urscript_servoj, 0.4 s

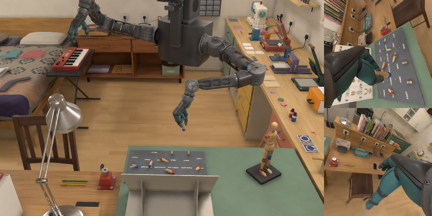R joints 107 79 -67 104 -93 94 -156, 478 -434 610, 0 0 -100, 100 0 0, 96, tips 15 -12 123, 21 106 124, 4 106 125, -13 107 122. L joints 64 68 -79 123 51 -65 21, 478 264 239, 1 33 -95, -82 55 18, 4, tips 15 -32 125, 16 -58 126, 6 -44 65, -10 -42 57. Torso joints 764. Base. Camera 1711 886 1186, -73 -45 -52, -52 85 0
servoj([1.8684, 1.3819, -1.1715, 1.8081, -1.6187, 1.6406, -2.7291]) # right
rq_move(0) # right
set_thumb([0.015, -0.012, 0.123]) # right
set_index([0.021, 0.106, 0.124]) # right
set_middle([0.004, 0.106, 0.125]) # right
set_ring([-0.013, 0.107, 0.122]) # right
servoj([1.1179, 1.1912, -1.3750, 2.1554, 0.8908, -1.1328, 0.3675]) # left
rq_move(244) # left
set_thumb([0.015, -0.032, 0.125]) # left
set_index([0.016, -0.058, 0.126]) # left
set_middle([0.006, -0.044, 0.065]) # left
set_ring([-0.010, -0.042, 0.057]) # left
set_torso([0.764])
set_base([0.000, 0.000, 0.0000])

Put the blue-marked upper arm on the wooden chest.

servoj([1.8689, 1.3809, -1.1714, 1.8074, -1.6194, 1.6417, -2.7293]) # right
servoj([1.1200, 1.3461, -1.3384, 2.2423, 0.8847, -1.2442, 0.6155]) # left
rq_move(255) # left
set_thumb([0.017, -0.041, 0.123]) # left
set_index([0.017, -0.049, 0.124]) # left
set_middle([0.006, -0.045, 0.065]) # left
set_base([0.000, 0.000, 0.0003])
